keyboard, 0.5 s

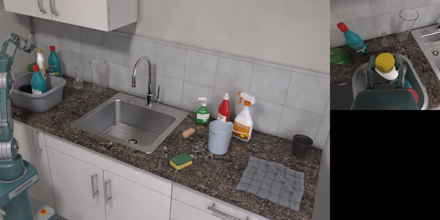R -794 731 2057, 56 52 65, 76 0 -65, 38. Base. Camera 2088, 2 49 87, 100 -5 0

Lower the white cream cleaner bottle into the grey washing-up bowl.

> a19 f96 w7 x38
